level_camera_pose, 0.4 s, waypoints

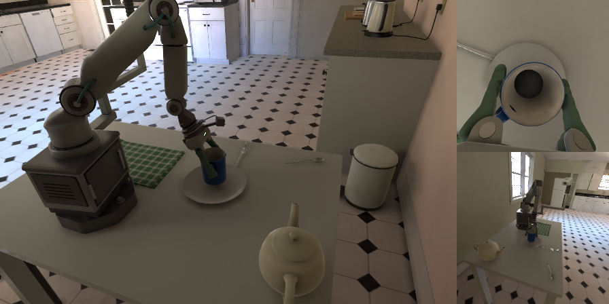R -62 507 712, 46 88 -11, -23 0 -97, 91. Camera 601, -3 55 84, 100 5 0
R485627428546588489477500403091

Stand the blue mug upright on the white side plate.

R485634428546588489476500403060
